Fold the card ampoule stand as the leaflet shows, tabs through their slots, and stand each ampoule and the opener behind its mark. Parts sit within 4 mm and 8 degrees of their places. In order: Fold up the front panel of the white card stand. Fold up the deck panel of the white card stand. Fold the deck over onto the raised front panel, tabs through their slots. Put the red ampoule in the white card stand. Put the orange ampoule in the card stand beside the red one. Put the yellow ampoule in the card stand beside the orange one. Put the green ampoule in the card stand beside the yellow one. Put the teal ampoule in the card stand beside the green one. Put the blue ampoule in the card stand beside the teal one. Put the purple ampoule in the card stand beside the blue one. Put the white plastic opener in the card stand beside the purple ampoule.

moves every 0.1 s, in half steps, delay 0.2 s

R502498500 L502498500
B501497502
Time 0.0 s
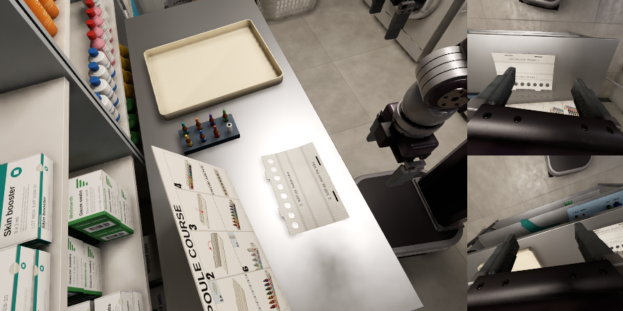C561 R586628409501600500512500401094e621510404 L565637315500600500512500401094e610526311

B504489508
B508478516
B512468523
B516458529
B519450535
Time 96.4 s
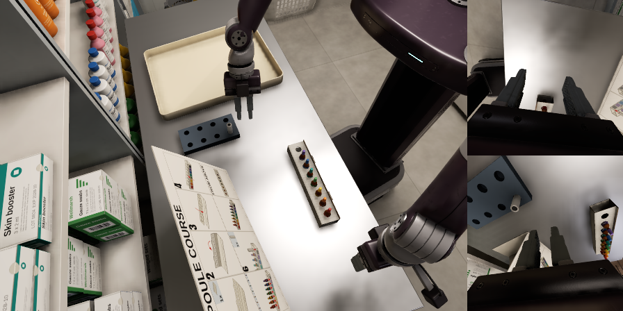C561 R492669375500594465600499499021e535566420 L560672272500600499403500475062e592569314

R477520508
R492510503
R500502502
hold
hold
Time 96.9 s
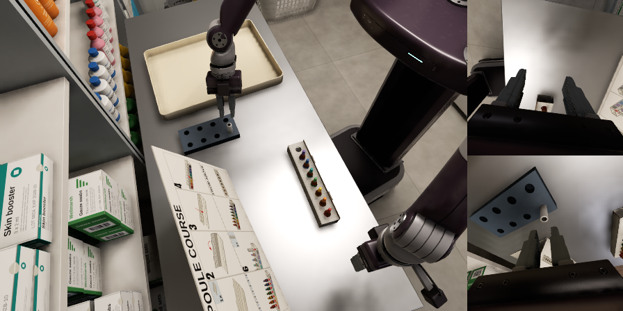C561 R481673379498594466600500495021e529573422 L560672272500600499403500475062e592568314

R502512498500500500507
R501530496
R502544491
R502548489
R502540491
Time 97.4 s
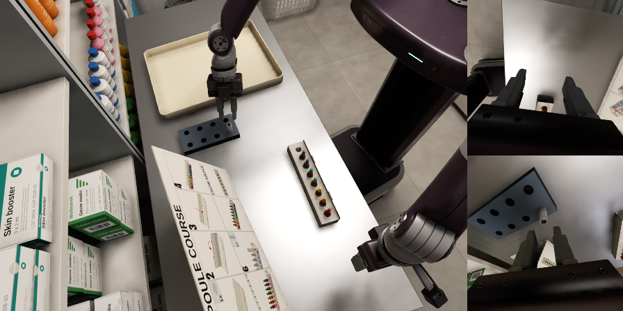C561 R481677378498594466600500495028e528576422 L560672272500600499403500475062e592569314

R501530496
R502514498
hold
hold
hold
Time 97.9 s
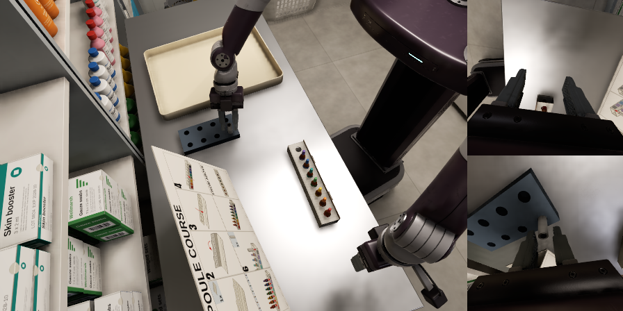C561 R482687376498594466600500495028e527584420 L560672272500600499403500475062e592569314

R500498502500500500485
hold
hold
hold
R503496504
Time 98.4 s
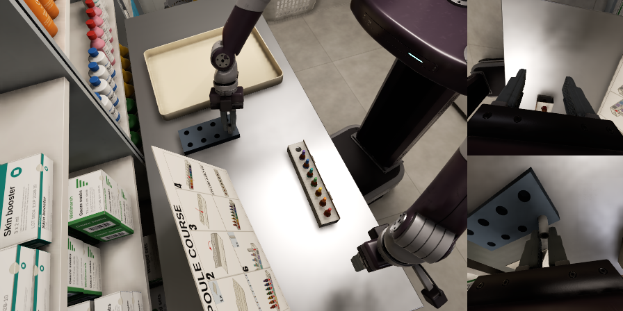C561 R482686376498594466600500495015e527584419 L560672272500600499403500475062e592569314

R503480504500500500497
R502458502
R506434499
R513420495
R536420487500498498500
R561430479500492498500
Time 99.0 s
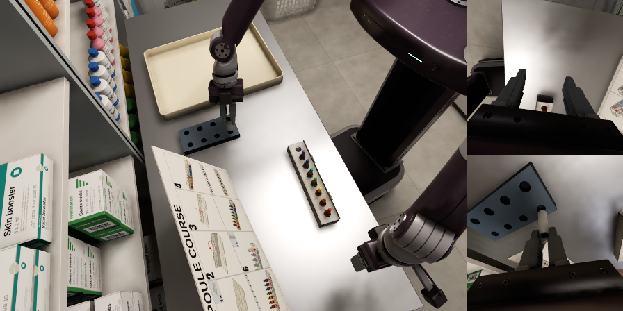C561 R482676376498594466600500495015e529577420 L560672272500600499403500475062e592569314

R584450468500484500500
R595470462500476500500
R601486461500474498500
R601494463500476498500
R599500463500476498500
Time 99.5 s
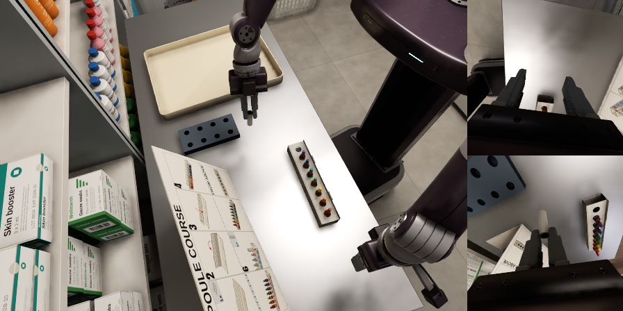C561 R501663368502594466600501508015e540561418 L561672272500600499403500475062e592569314

R597506464500474498500
R593516466500474498500
R586526468500478498500
R567542475
R550552485
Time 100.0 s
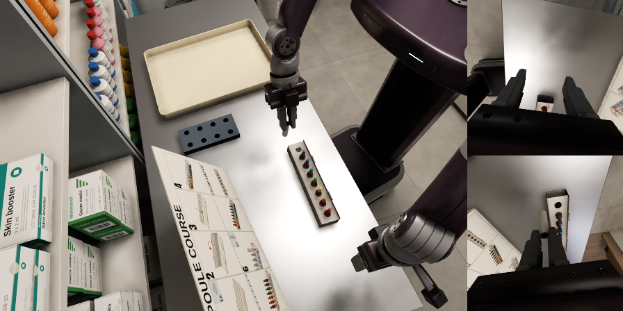C561 R526665358510594467596500529015e551558412 L560672272500600499403500475062e592569314

R527550493
R510540498
R503522504
hold
hold
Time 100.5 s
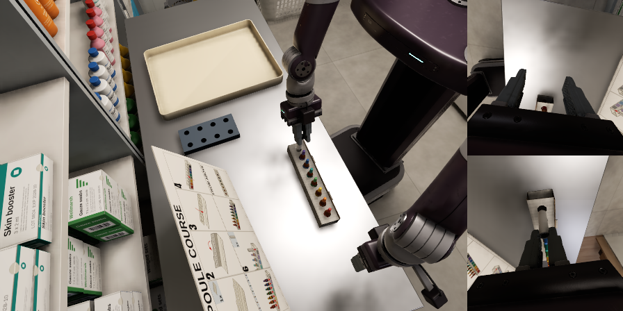C561 R534677355511594468595499532015e553566406 L560672272500600499403500475062e592569314

hold
R502504502
R502508502
R503510504
R501510504
R500510502
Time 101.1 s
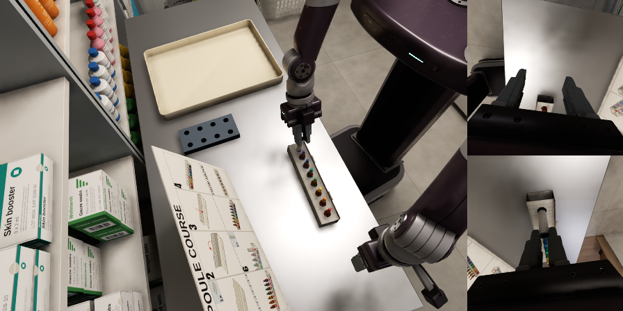C561 R534678355511594468595499532015e553567405 L560672272500600499403500475062e592569314

R500510502
hold
hold
hold
R500508502
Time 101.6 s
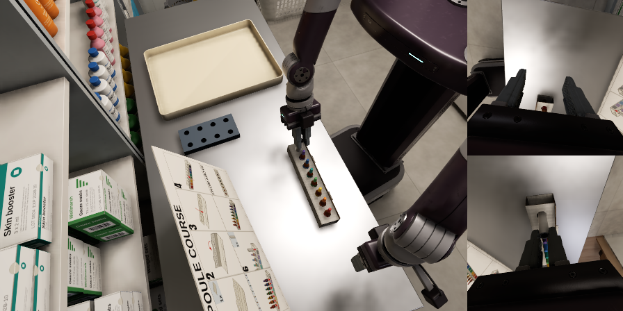C561 R534681355511594468595499532015e553570405 L560672272500600499403500475062e592569314

R500518502
R500522502
R503522504
R503520504
R500512502
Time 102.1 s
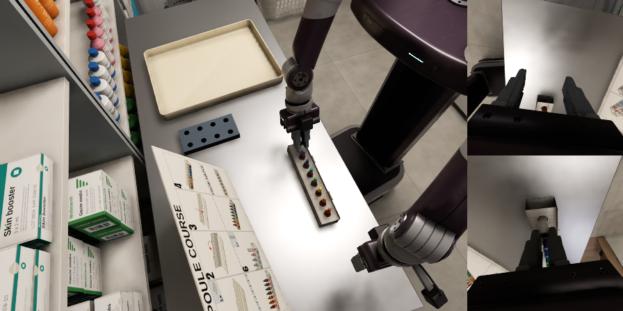C561 R534685354512594468595499532015e552572404 L560672272500600499403500475062e592569314

R500504502
hold
hold
R501500504500500500506
hold
hold
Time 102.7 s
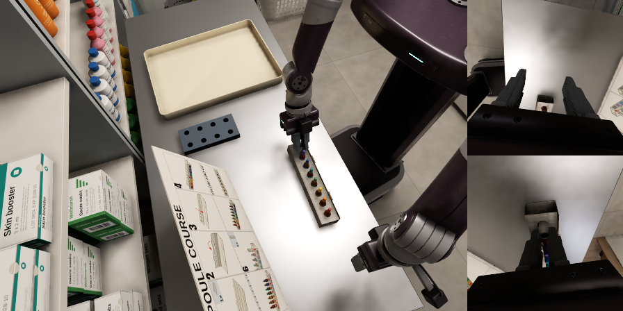C561 R534687355511594468595500532015e552575404 L560672272500600499403500475062e592569314

hold
R501486504
R499468508
R497446515
R495426519
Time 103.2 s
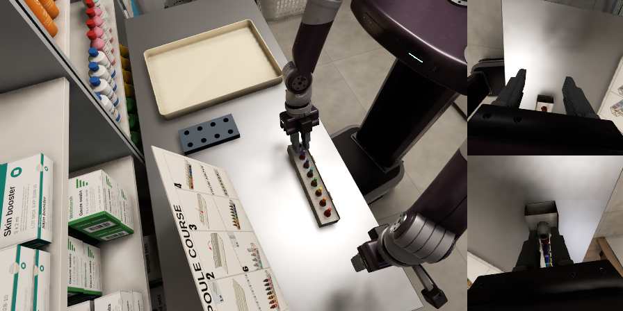C561 R534687355511594468595499532021e552574404 L560672272500600499403500475062e592569314

R494414521
R494412523
R496426521
R495444515
R498464511
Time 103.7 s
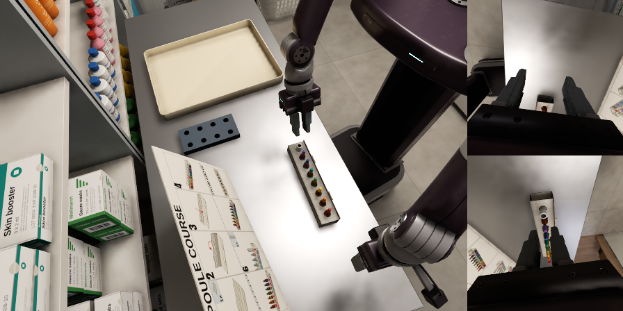C561 R533668359511594467595500532021e555559411 L560672272500600500403500475062e592569314

R499484506500498500500
hold
hold
R502498502
hold
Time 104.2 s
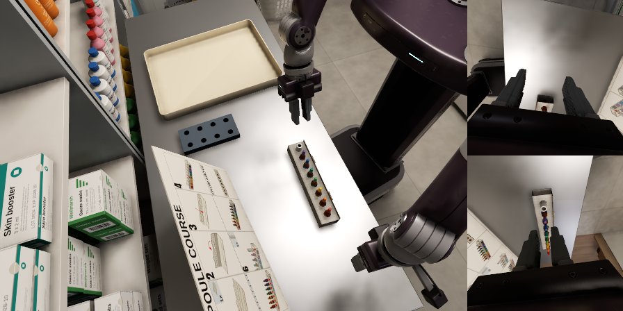C561 R532660361511594467595500533021e556553414 L560672272500600499403500475062e592569314

hold
hold
hold
hold
hold
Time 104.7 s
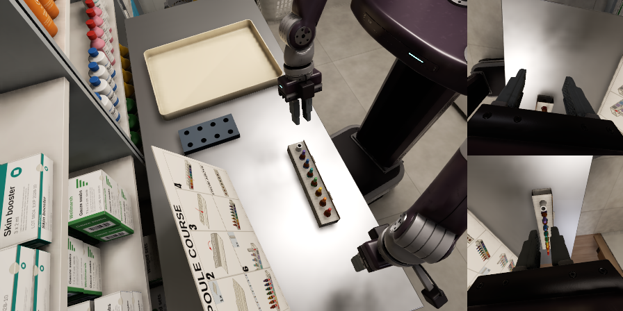C561 R532660361511594468594500533021e556553414 L560672272500600499403500475062e592569314

hold
hold
hold
hold
hold
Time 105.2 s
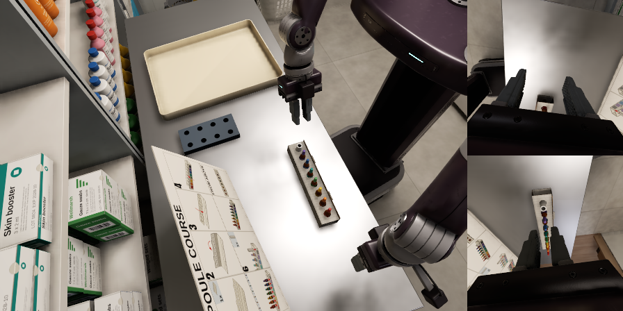C561 R532660361511594468594500533021e556553414 L560672272500600499403500475062e592569314

done
